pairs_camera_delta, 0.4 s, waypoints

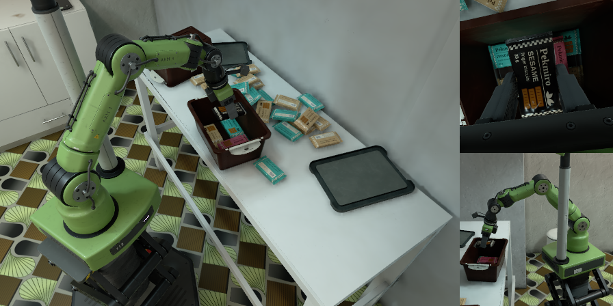R -2 -144 1126, 27 55 79, 41 68 -61, 51. Camera 1719, -1 -67 -74

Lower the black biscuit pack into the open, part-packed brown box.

position x=-16 y=+1 z=+58 grip=-2
